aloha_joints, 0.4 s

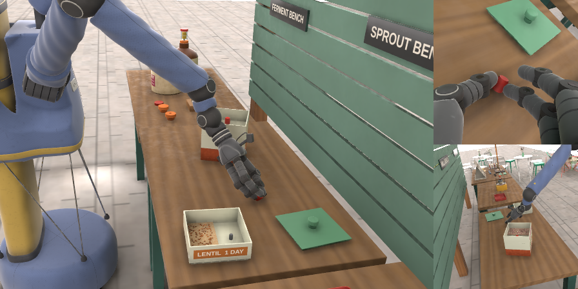R joints -20 134 -10 115 -45 -25 -107, 697 -784 36, 44 -60 -66, -63 -74 25, 18, tips 0 -24 180, 15 26 178, -15 7 175. Torso joints 444. Base. Camera 291 -1808 706, 23 87 -43, 97 -24 4
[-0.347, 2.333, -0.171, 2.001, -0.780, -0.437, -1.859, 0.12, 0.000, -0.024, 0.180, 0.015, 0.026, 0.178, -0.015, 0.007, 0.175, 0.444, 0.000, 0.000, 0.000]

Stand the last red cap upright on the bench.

[-0.351, 2.334, -0.168, 2.013, -0.785, -0.445, -1.847, 0.02, 0.000, -0.021, 0.179, 0.015, 0.026, 0.178, -0.015, 0.000, 0.172, 0.444, 0.000, 0.000, 0.000]
